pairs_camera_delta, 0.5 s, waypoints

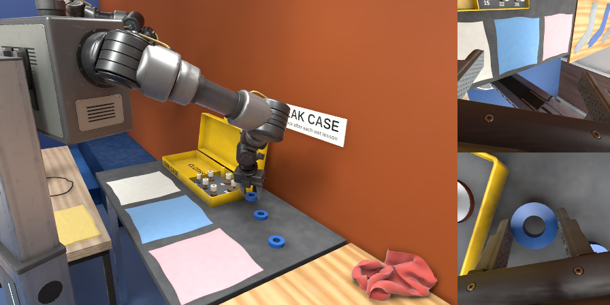R 90 163 1258, 13 78 62, 92 14 -37, 51. L -270 -300 1327, 38 90 -23, 21 -32 -92, 110. Base. Camera 1427, 1 -94 -34

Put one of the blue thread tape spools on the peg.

R: position x=-39 y=-70 z=+14 rotation rx=-0.1 ry=+1.2 rz=+0.7 grip=-5 | L: position x=+0 y=+0 z=+0 | base forward=+0 left=+0 turn_left=+0.0
